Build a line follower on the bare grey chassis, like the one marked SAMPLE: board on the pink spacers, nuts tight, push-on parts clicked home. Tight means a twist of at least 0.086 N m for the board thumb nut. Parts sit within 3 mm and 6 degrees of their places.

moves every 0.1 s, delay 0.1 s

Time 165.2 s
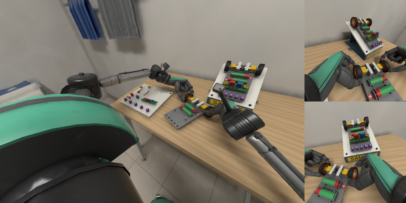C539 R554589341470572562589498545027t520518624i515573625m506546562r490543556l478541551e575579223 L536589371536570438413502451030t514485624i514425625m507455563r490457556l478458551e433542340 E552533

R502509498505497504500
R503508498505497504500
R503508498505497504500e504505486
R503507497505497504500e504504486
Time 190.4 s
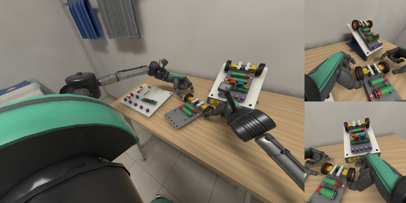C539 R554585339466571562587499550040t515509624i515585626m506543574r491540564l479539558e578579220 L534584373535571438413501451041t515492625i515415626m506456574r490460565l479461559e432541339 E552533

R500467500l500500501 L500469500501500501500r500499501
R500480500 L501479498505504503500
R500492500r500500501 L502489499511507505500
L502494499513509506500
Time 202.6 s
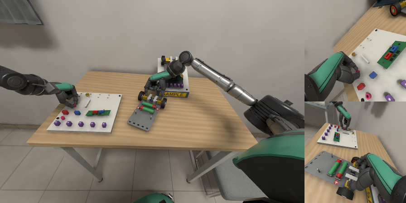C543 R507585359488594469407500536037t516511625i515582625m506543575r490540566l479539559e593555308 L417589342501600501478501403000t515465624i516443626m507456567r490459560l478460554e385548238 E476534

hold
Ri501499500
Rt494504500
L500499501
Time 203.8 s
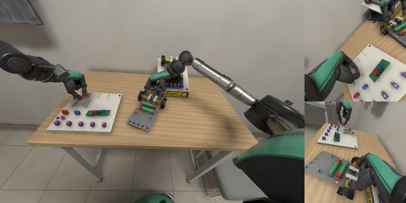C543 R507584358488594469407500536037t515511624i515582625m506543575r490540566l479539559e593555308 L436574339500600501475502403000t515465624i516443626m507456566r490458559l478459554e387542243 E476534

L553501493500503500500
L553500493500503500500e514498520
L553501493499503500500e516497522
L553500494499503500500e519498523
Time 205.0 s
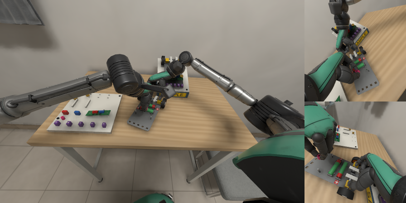C543 R507585358488594469407500536037t515511624i515583625m506543575r490540566l479539559e593555308 L501576329501600501464501407000t515465624i516443626m507456566r490458559l478459554e413542270 E476534

Ri500499500 L509515500
L503506501
hold
Rt493505500
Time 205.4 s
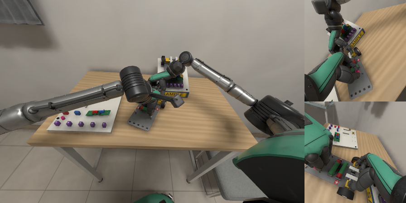C543 R507585358488594469407500536037t515511624i515582625m506543575r490540566l479539559e593555308 L505581328500600501463501407000t515465624i516443626m507456566r490458559l478459554e418545272 E476534

L499501501
L499504501499500499500
Rt494504500i501500500 L498506501t501494499
L499507502
L500506502
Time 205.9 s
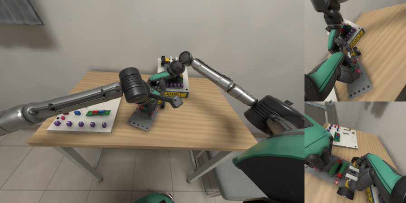C543 R507585358488594469407500536037t515511624i515582625m506543575r490540566l479539559e593555308 L505582328501600500463501407000t515465624i516443626m507456566r490458559l478459554e417546272 E476534

L500504501
hold
Ri499500500
hold
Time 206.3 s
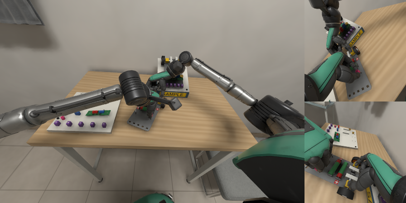C543 R507585358488594469407500536037t515511624i516582625m506543575r490540566l479539559e593555308 L505584328501600500463501407001t515465625i516443626m507456566r490458559l478459554e417546271 E476534

Rt494504500 L500502502
Rt495504500 L500507502
L500512501
L499515501
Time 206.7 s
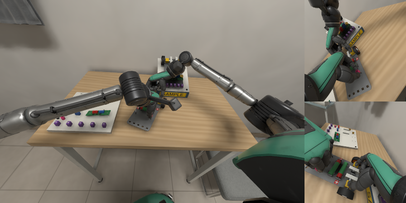C543 R507585358488594469407500536037t515511624i515582625m506543575r490540566l479539559e593555308 L505584328501600500463501407001t515465625i516443626m507456566r490458559l478459554e417547271 E476534

L499514501t501495499i501505499
L500509501t500498500i500502500
L500504501t500501500i500500499
Rt496504500 Lt500502500i500499500
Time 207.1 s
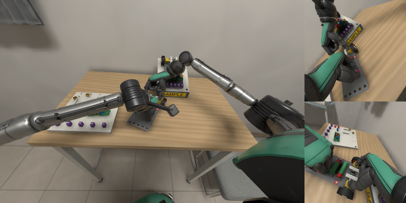C543 R507585358488594469407500536037t515511624i515582625m506543575r490540566l479539559e593555308 L505589328501600500463501407001t515465625i516442626m507456566r490458559l478459554e417549271 E476534

Lt500502500i500498500
Lt500503500i500498500
Lt500505499i499495499m500500501r500500501l500500501
Lt500505499i499494499m500500502r500502503l500501502
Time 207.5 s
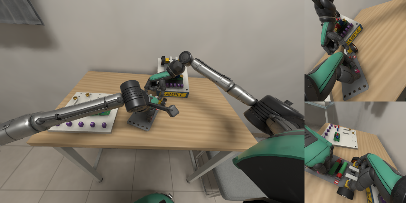C543 R507585359488594469407500536037t516511624i515582625m506543575r490540566l479539559e593555308 L505590328501600500463501407005t515468625i516440626m507456566r490458559l478459554e417550271 E476534

Li499495500r500501505l501502503
Lm500500502r500501505l501501503
L500498502m500500502l501501502
L499487502m500500502l500500502
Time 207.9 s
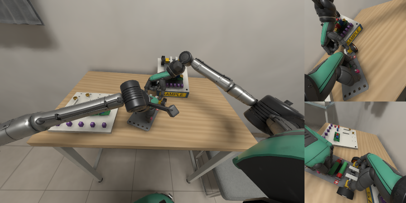C543 R507585359488594469407500536037t516511624i515582625m506543575r490540566l479539559e593555308 L505590328501600500463501407012t515472624i515434625m507456569r490460564l479461557e417550271 E476534

L497474501m500500502r500500501e497485502
L485466501500503500500m500500502
L471467500500506500500m500500502l500500501
L457479500499509500500m499500502
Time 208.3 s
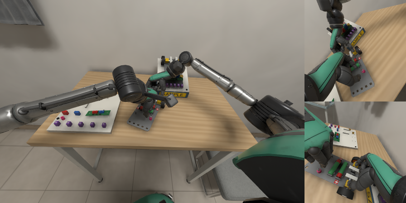C543 R507585359488594469407500536037t516512624i515583625m506543575r490540566l479539559e593555308 L501579328501600501460501408012t515472624i515434626m507456571r490460566l479461559e414545271 E476534

Rt496503500 L449492499499510500500m499500502
L446499499500511500500m500500502
L446501499500511500500m500500502
L447501499499511500500e471499468
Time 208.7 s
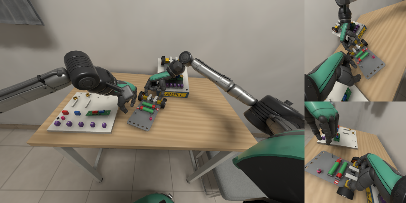C543 R507585359488594469407500536037t516511624i515582625m506543575r490540566l479539559e593555308 L480575327501600501447501415012t515472624i515434626m506457573r490460566l479461560e400544260 E476534

L446501499499510500500
L446501499500510500500
L446501499500511501500
L447500499500511501500
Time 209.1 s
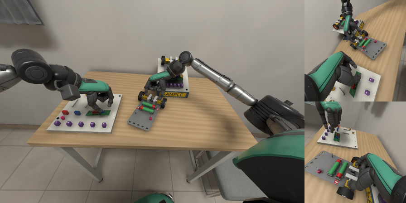C543 R507585359488594469407500536037t516511624i515582625m506543575r490540566l479539559e593555308 L457575326501600501435501424012t515472624i515434626m506457574r490460566l479461560e389544246 E476534

Ri500500501 L447501499500511500500
L446501499500510500500
L446501499500510501500
L447504498499511501500e495497489
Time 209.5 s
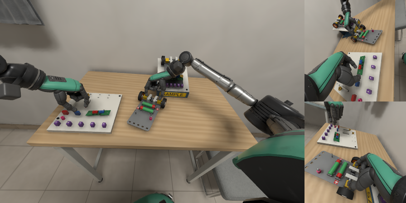C543 R507585359488594470407499536037t516511624i515582626m506543575r490540566l479539559e593555308 L438575325501600501425502434012t515472624i515434626m506457574r490460566l479461560e384545236 E476534

L450508499499511501500e497497493
Ri500501499 L462514500500508500500
L477520500500505500500
L489516501
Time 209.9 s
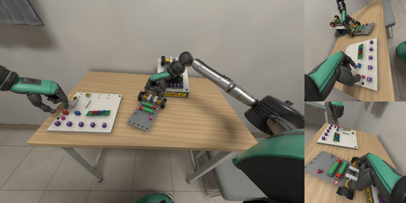C543 R507585359487594470407499536037t516511624i515582626m506543575r490540566l479539559e593555308 L417579324501600501416502446012t515472624i515434626m506457574r490460566l479461560e382545232 E476534

hold
hold
hold
hold
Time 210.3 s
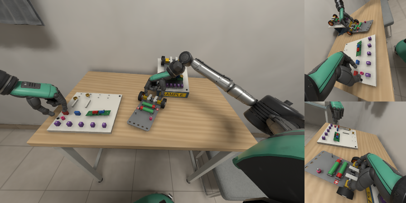C543 R507585359488594469407500536037t516511624i515582625m506543575r490540566l479539559e593555308 L415582324501600501415501447012t515472624i515434626m506457574r490460566l479461560e382546232 E476534

L500510501
L499519501499500500500
L499522501
L500517501
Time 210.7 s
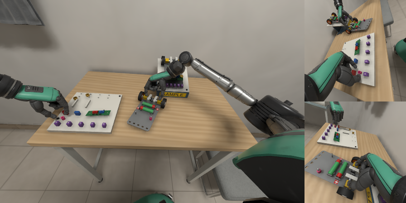C543 R507585359488594469407500536037t516511624i515583625m506543575r490540566l479539559e593555308 L415586324501600500415501447012t515472624i515434626m506457574r490460566l479461560e383547232 E476534

L500510501
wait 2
Lt500498500i500503500
Lt500496500i501506500
hold
